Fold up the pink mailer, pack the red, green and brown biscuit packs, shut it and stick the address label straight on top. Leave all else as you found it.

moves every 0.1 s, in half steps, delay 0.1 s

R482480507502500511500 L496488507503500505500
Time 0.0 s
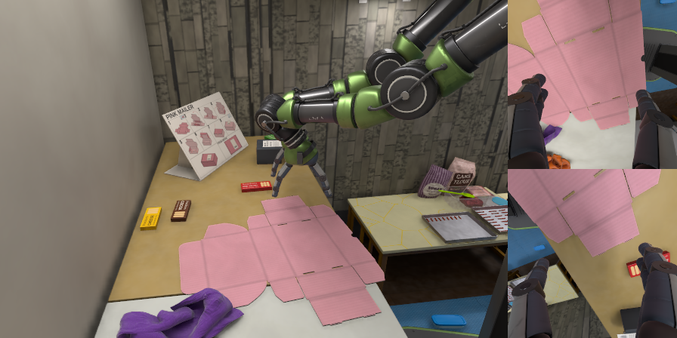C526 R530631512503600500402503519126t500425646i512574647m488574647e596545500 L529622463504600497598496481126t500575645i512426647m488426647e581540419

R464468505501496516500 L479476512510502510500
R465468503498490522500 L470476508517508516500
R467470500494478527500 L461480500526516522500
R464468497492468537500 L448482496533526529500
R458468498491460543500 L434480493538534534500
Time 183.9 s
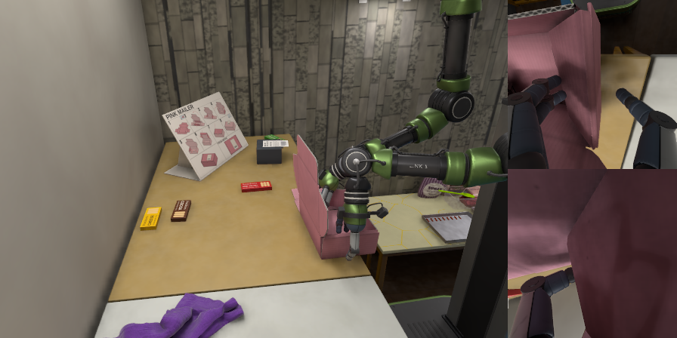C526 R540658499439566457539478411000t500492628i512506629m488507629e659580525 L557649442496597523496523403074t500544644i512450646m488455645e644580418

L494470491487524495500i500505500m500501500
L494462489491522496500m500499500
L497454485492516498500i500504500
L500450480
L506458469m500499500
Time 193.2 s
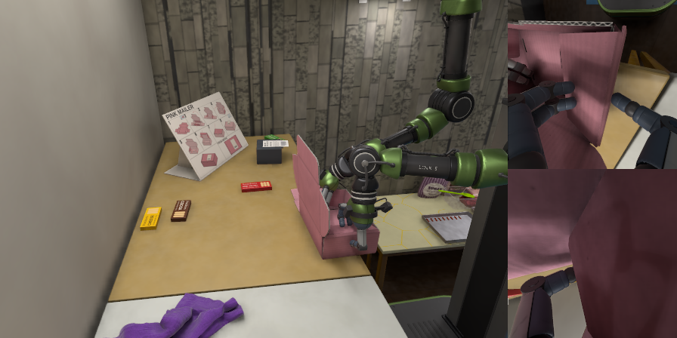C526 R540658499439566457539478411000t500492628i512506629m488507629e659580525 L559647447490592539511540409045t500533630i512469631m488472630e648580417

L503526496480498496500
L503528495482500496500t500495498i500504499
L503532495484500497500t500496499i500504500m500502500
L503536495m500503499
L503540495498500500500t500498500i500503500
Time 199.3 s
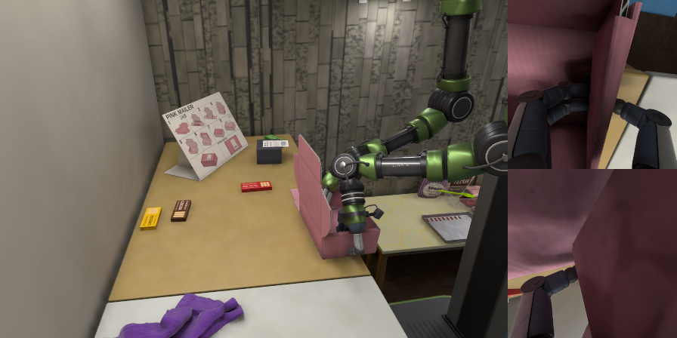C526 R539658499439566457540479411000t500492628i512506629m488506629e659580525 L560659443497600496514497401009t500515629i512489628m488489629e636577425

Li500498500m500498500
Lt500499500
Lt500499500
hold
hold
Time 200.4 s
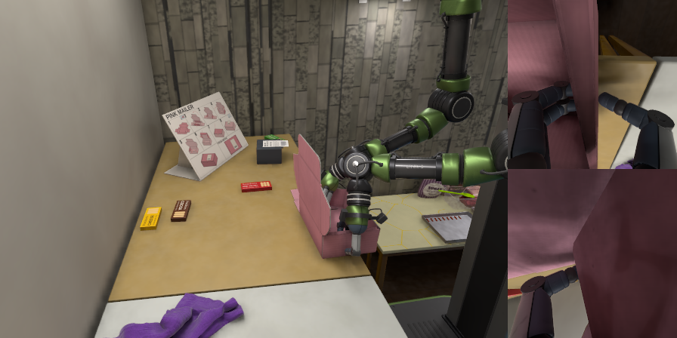C526 R539658499439566457540479411000t500492628i512506629m488506629e659580525 L557657443482598506498506400014t500516628i512485629m488486628e646580420

R506512499500500502500 L471490494495516566500
L471492494490508567500i500503498
L474496497489502563500
L478498498489500553500i500504498
L488500498493500535500
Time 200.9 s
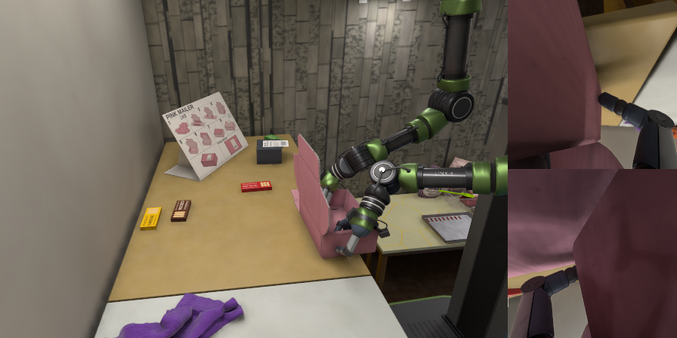C526 R539658499438566457540479411000t500492628i512506629m488506629e659580525 L549654442444582509484500401013t500516628i512485629m488486629e658581414

L494500499
hold
hold
Li500503499
hold
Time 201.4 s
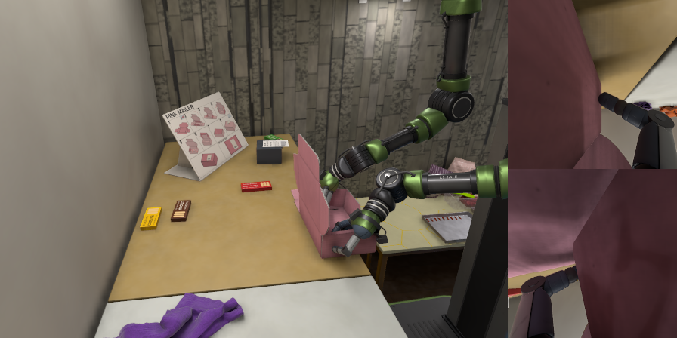C526 R539658499438566457540479411000t500492628i512506629m488506629e659580525 L547654442432573507485495401013t500516628i512486628m488486629e659581414

Lt500497502i500498502m500503502
Li500497503
Lt500502501
Li500499501m500505500
Lm500505500
Lm500502500
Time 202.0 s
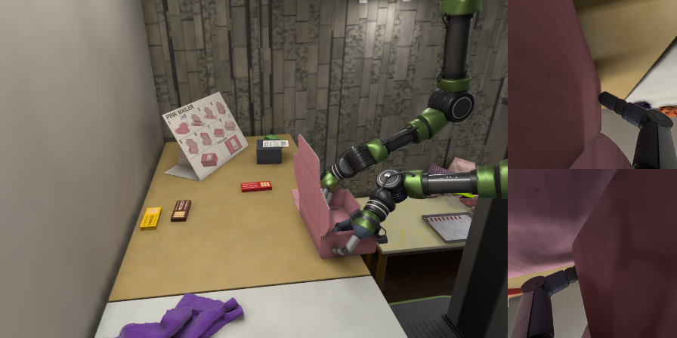C526 R539658499438566457539479411000t500492628i512506629m488506629e659580525 L547654442432573507485495401014t500517629i512483631m488490631e659581414

Lt500497499i500502499m500501499
R507512497 Lt500494497i500504498m500502497
Lt500492496i500506497m500504497
Lt500496498i500503498m500502498
Lt500497499i500502499m500502499
Li500502500
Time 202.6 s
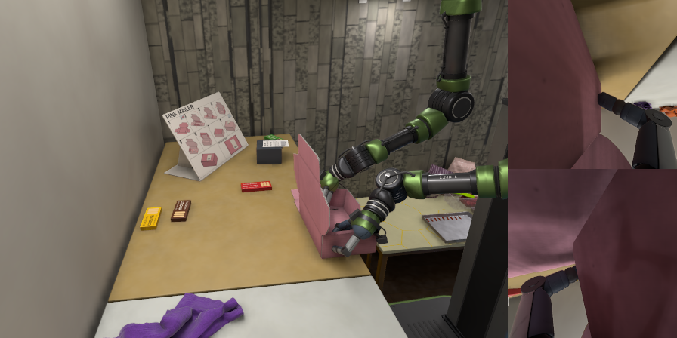C526 R539658499438566457540479411000t500492628i512506629m488506629e659580525 L547654441432573507485495401008t500514628i512485629m488492629e659581414

Rm500488494
hold
Lm500503499
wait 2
L502506498
L502510498
L502512498
L502514500t500496499
L502516500i500503499
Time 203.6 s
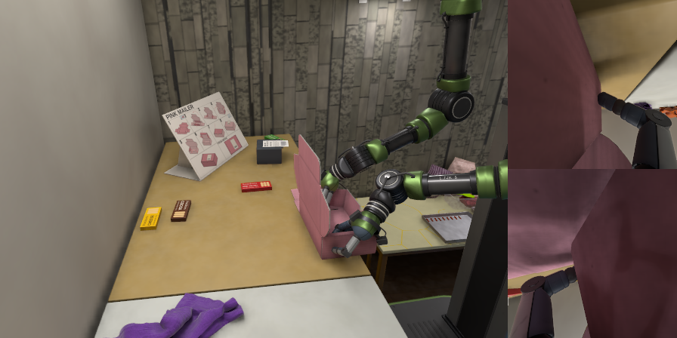C526 R539658499438566457540479411000t500492628i512506629m488507629e659580525 L547655441432573507485495401008t500514628i512486630m488492630e659581414

L502518500
L502518500t500495498
L502518500m500503499
Li500502499
Lt500495498
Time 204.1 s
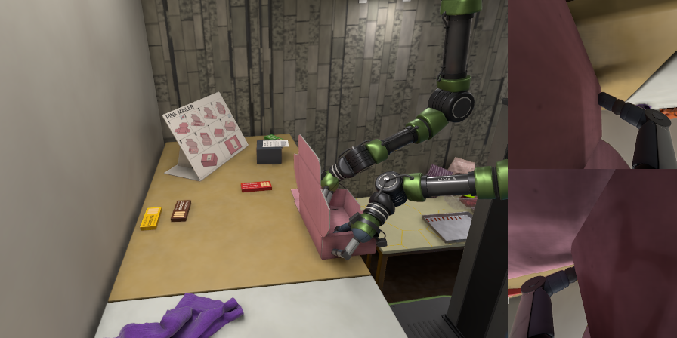C526 R539658498438566457540479411000t500492628i512506629m488506629e659580525 L547657441432573506485495401006t500514628i512487629m488493629e658581414

Lm500502500
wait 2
L502514500
L502518500
L502522500
L502522500
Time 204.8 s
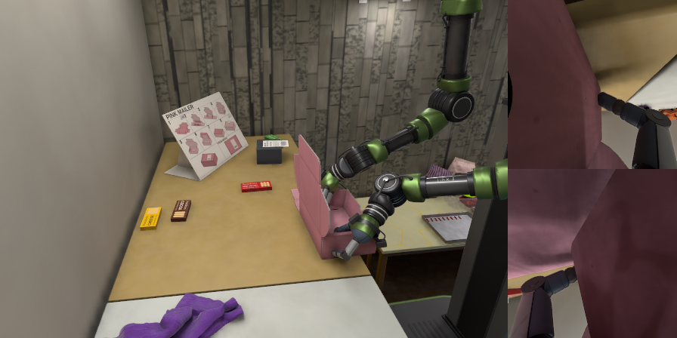C526 R539658498438566457540479411000t500492628i512506629m488506629e659580525 L547658441432573506485495401006t500514627i512487629m488494630e658581415

Li500502499m500502498
L502520500
hold
Lm500502499
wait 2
L502518500500500508500
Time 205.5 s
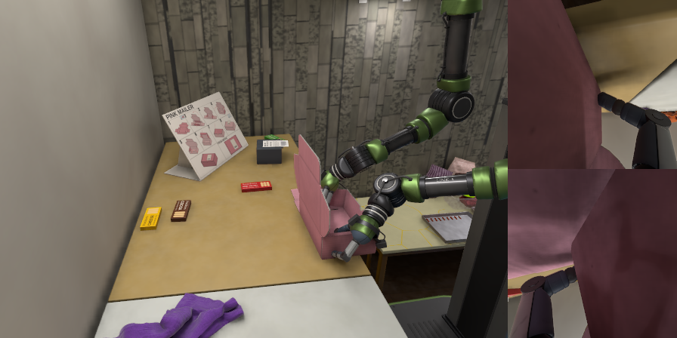C526 R539658498438566457540479411000t500492628i512506629m488506629e659580525 L547658441433574507485495401006t500514628i512488629m488494629e657581415

L502520500500500510500
L502522500499500514500
L504524501497500514500
L504526501497500516500
L504528501497500516500
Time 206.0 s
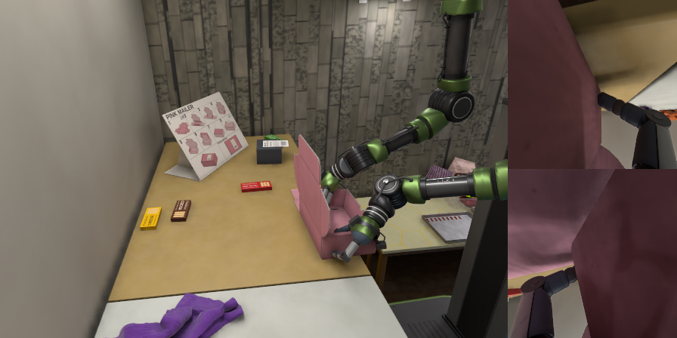C526 R540658498438566457540479411000t500492628i512506629m488506629e659580525 L547658441432573507485495401005t500513627i512488629m488494629e657581415

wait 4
L504524499t500496499
L504520499t500499500i500501500m500501500
L504518499t500501500i500499500m500499500
Lt500502500i500498500m500498500
Lt500502500i500497500m500497500
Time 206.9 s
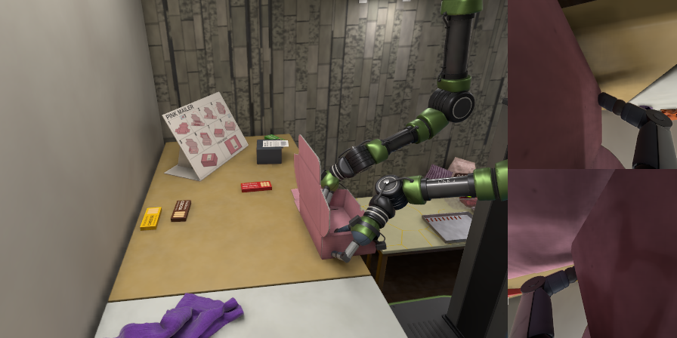C526 R540658499438566457540479411000t500492628i512506629m488506629e659580525 L547659442431572508484496401006t500515627i512488628m488494629e658581415

hold
Lt500501500
Li500501500
Li500501500
hold
Lt500506501i500495501m500490501
L504516499t500508501i500494501m500489501
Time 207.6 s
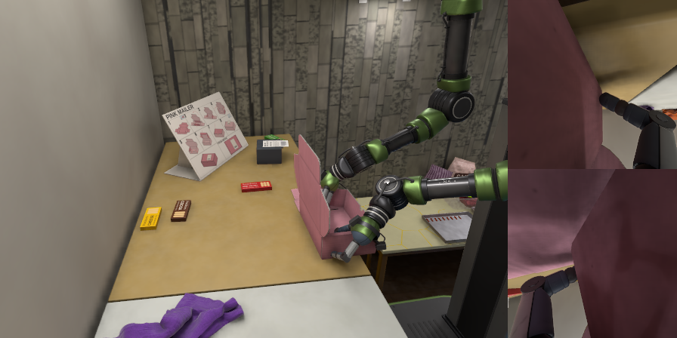C526 R540658499438566457540479411000t500492628i512506629m488506629e659580525 L547658442430571508484496401012t500518627i512486628m488491629e658581415

L504514499t500506502i500494502m500490501
Lt500501501i500496502
Lt500498501i500496502
hold
Rm500488492 Li500496502
hold
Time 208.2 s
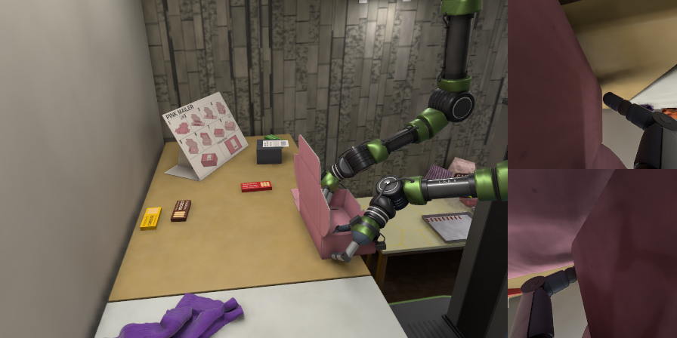C526 R540658499438566457540479411000t500492628i512506629m488506629e659580525 L547658442430571508484496401025t500522629i512480630m488480630e658581415

L506516499
hold
L506512499
L507496497500498498500t500496498i500501500m500502499
L509478498507500485500t500492496i500505498m500506498
L513472498516502473500t500487493i500509496m500509496
R506512499498500502500 L517474497526504460500m500508497
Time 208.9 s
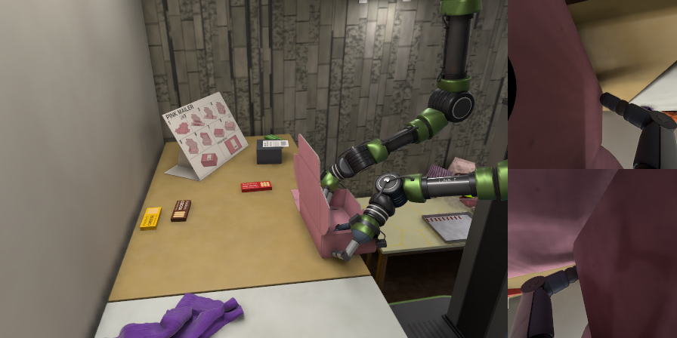C526 R540658499438566457539479411000t500492628i512506629m488506629e659580525 L547657442433574510484499401018t500517627i512482629m488483629e659581414

R504512499496500501500 L523484499534504454500t500494498i500504500m500503500
R502514498491498502500t500515489i500489494m500488494 L526492501539506449500t500496499i500500501m500498502
R500514498489498504500 L524494503543508448500t500497499i500499501m500496502
R502514498489498502500 L524498503545506450500t500499500m500496502
R502514498 L522500502546502454500i500499500
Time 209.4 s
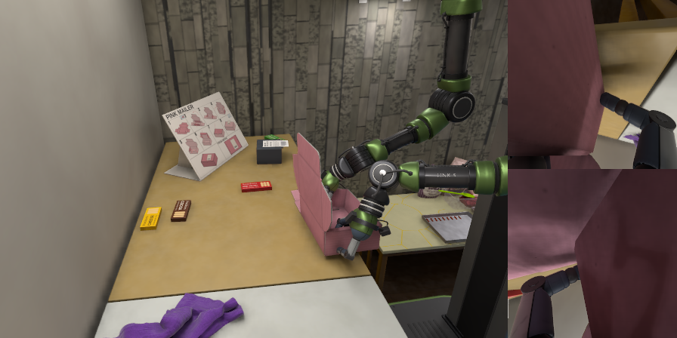C526 R540658499438564455540476411000t500493627i512506629m488508629e660580525 L552654442459587527488524404017t500518628i512482630m488485629e659581414

R502514498495500503500 L522504502548496457500t500500501m500498501
L520506504547494459500t500500501m500498501
Rt500513492i500488493m500486493 L518506504547492461500t500501501
Rt500513490i500489493m500487493 L518506504542492466500
L514504503535494470500
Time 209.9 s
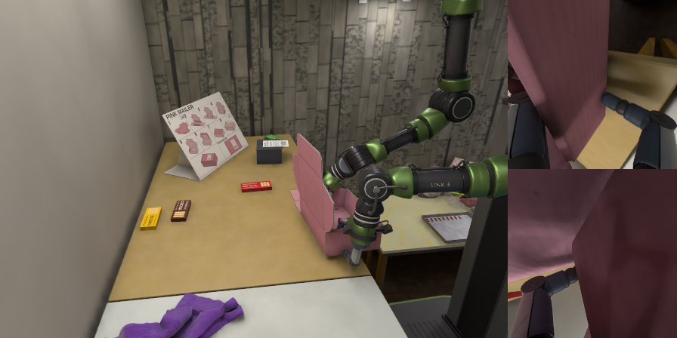C526 R540658498438564454540475412000t500493627i512506629m488508629e660580525 L556654443483583554502555416021t500520629i512481631m488482631e652581414

L512504502522496480500t500498499
Lt500497498
Lt500496498i500502499m500501499
L502502500502500498500t500496498i500503499m500502499
Lt500495498i500504498m500503498
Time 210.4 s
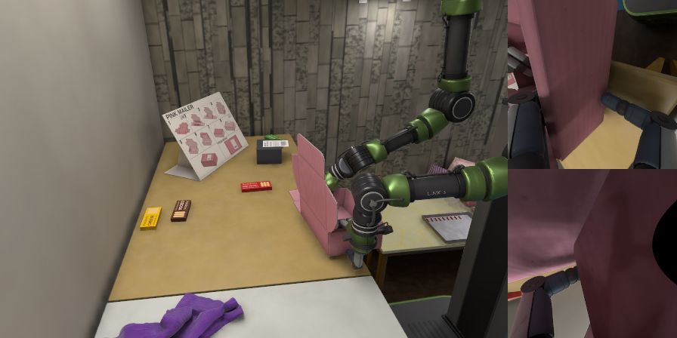C526 R539658498438563453540475412000t500493626i512506628m488508629e660580525 L558654444490577563511564424021t500520628i512480631m488482631e648580414

Lt500495498m500503499
hold
Lt500496499m500501500
Lt500497499i500502499
L500504502498500508500
L496506501496498520500m500499500
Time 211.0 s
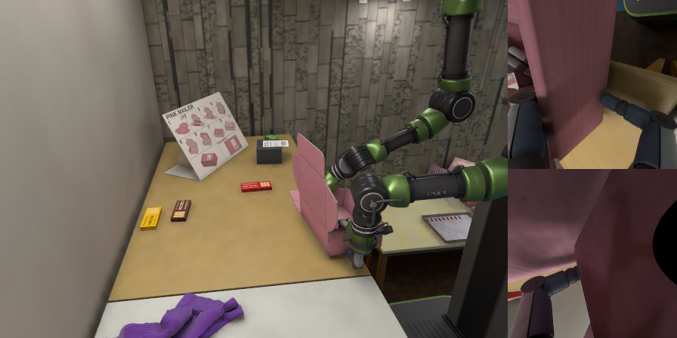C526 R539658498438563453540475412000t500493626i512506628m488508629e660580525 L558654444491576564511565424019t500519628i512482630m488483630e648580414

L494506501494496531500t500498500
L490506498492492541500i500501499
L488504498493492545500m500501500
L488504498493494544500
L490504498495496534500i500502500
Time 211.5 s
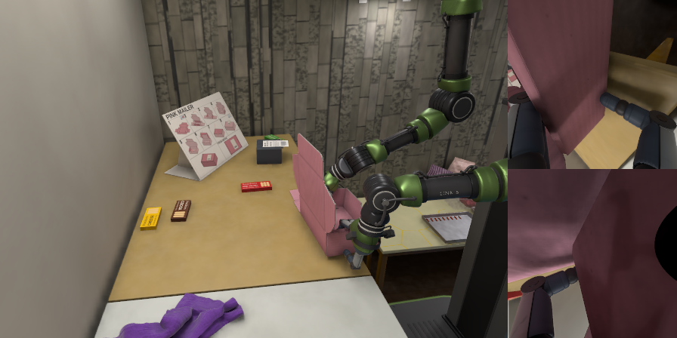C526 R539658499438563454540475412000t500493626i512506628m488508629e660580525 L556655444474575560501563422019t500518628i512482630m488482630e656581413

L496504499
Lt500499500
Li500501500m500500499
hold
Lt500500501m500499500
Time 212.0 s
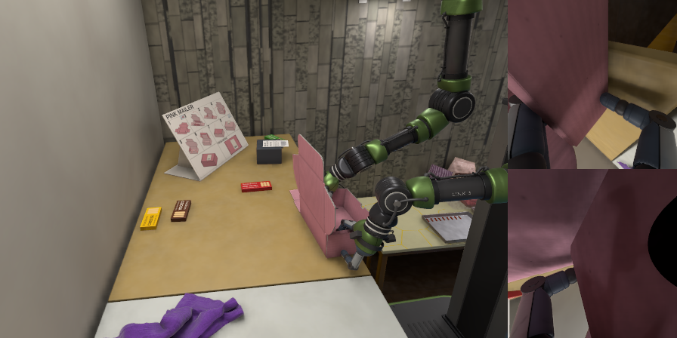C526 R539658499437563455539475411000t500493626i512506628m488508629e659580525 L554655443462572558494561421019t500518628i512482630m488482630e662581413

Lt500499500i500502499m500501500
Lt500493496i500506497m500505498
Lt500486491i500511494m500510495
Lt500483489i500513493m500512494
hold
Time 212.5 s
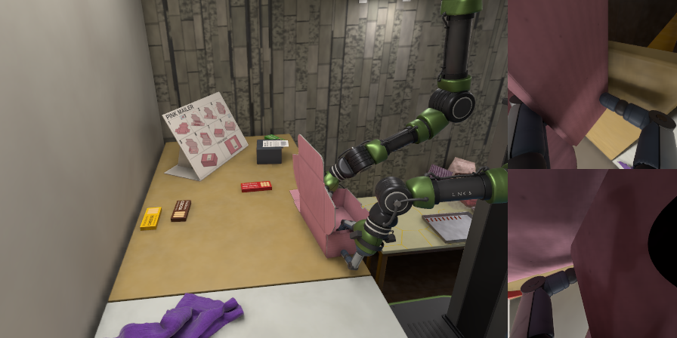C526 R539658499437563455539475411000t500493626i512506628m488508629e659580525 L554655443462572558494560421015t500517627i512484629m488485629e662581413

L500500502502500502500t500486492i500510496m500509496
L500500500t500487493
hold
Li500510495m500509495
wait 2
L502506500
L502510500
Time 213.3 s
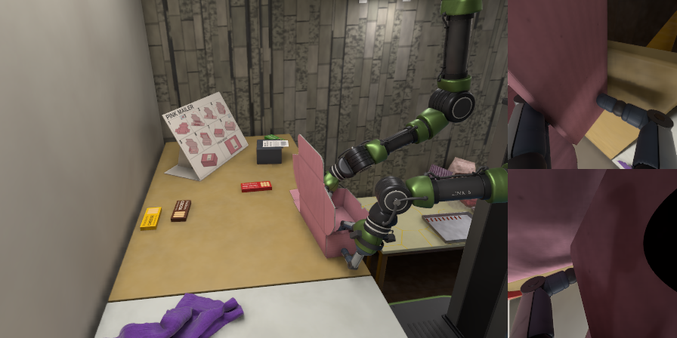C526 R539658499438564455539475411000t500493626i512506629m488508629e659580525 L554655443462573557494559420010t500514625i512486629m488487629e662581413

L502514500
L502516502
L502516502
L502522502t500488494m500509494
L502526502
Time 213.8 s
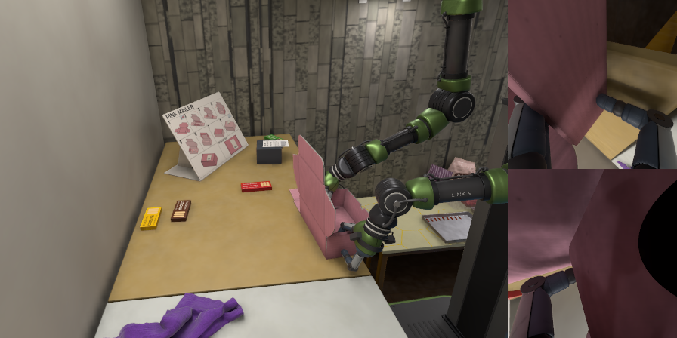C526 R539658499437564455539475411000t500493626i512506629m488508629e659580525 L554656443461573557494560420009t500513625i512486628m488487629e661581413

L502528502
L504528503
hold
hold
hold
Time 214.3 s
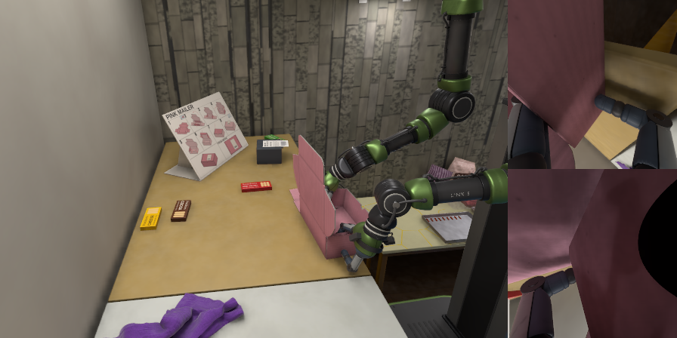C526 R539658499437564455539475411000t500493626i512506629m488508629e659580525 L554657443461573556495559419008t500511623i512485628m488486629e660581413

L503526505
L503528505
L503530505
L503532505
hold
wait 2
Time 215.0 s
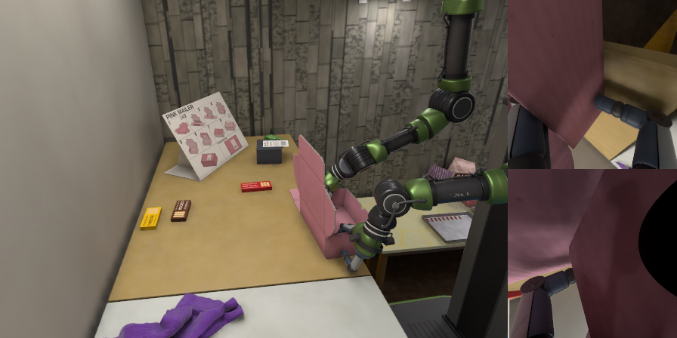C526 R539658499438564455539475411000t500493626i512506629m488508629e659580525 L554657443461573556495559419008t500511622i512484628m488486629e660581413

Rt500513492
hold
hold
hold
hold
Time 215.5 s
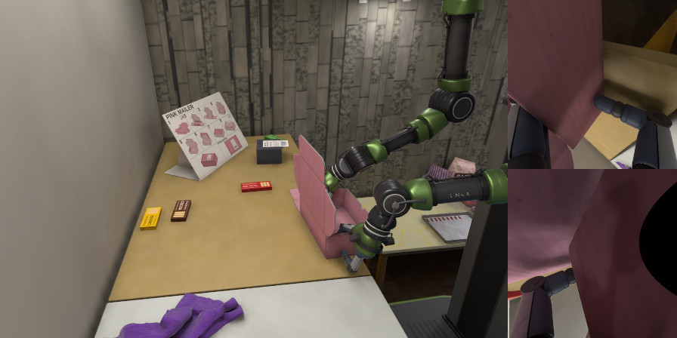C526 R539658499438564455539475411000t500493626i512506629m488508629e659580525 L554657443461573556495559419008t500510622i512484628m488486629e660581413

L503524505
L503520505
L504514503
L502510502
L502504502
L500500502
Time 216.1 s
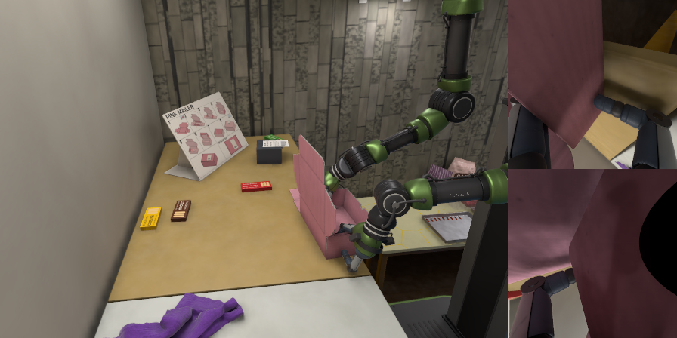C526 R539658499438564455539475411000t500493626i512506629m488508629e659580525 L554657443462573556495559419008t500510622i512484628m488486629e660581413

hold
hold
L502502500
hold
hold
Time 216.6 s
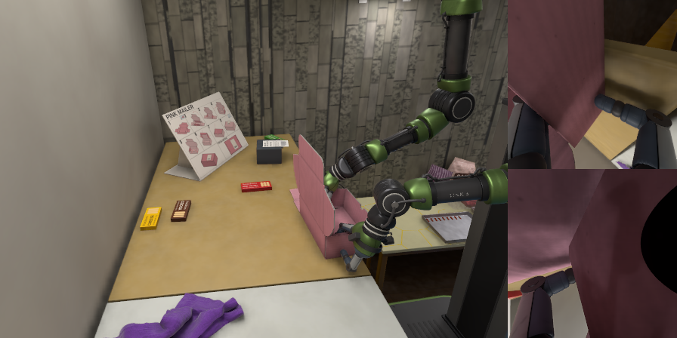C526 R539658499437564455539475411000t500493626i512506629m488508629e659580525 L553657443462573556494559419008t500511623i512486629m488486630e661581413

Lt500495498i500505498m500505497
Lt500500499i500500499m500500499
Lt500501500i500499500m500498500
Lt500503500i500497500m500497500
Lt500504501i500497500m500496500
Li500497500
Lt500501500
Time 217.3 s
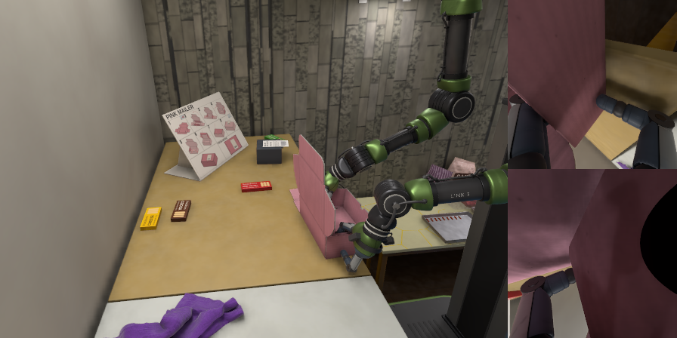C526 R539658499438564455539475411000t500493626i512506629m488508629e659580525 L553657443461572558494560420014t500514624i512482629m488483631e661581413

hold
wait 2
Rt500512493m500487494 L502502498t500502506i500499501m500505500
R505510497t500511494i500489494m500488495
Rt500510494i500490494 Lt500500505i500499501m500505500
Rm500489495 Lt500497502m500501500
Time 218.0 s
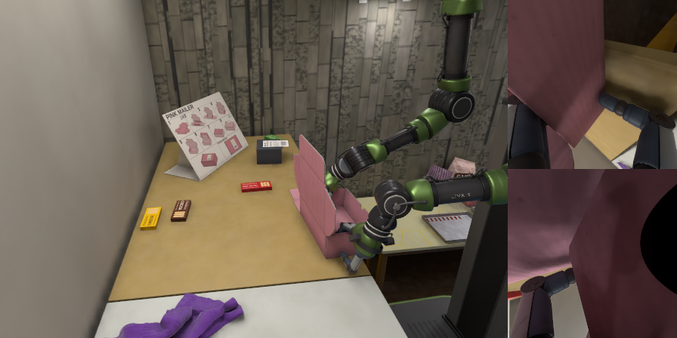C526 R539658499438564455539475411000t500493626i512506629m488508629e659580525 L553657443461572558494560421017t500516627i512480630m488483631e661581413

Rt500510495i500490495 Lt500498500
Lt500496497i500504499m500504498
Lt500491494i500508497m500509496
Lt500488491i500511495m500512493
R504510499497500504500t500509495 L498502500i500508496m500511494
R502510498497502504500 L492500498500504500500t500489494i500506498m500511494
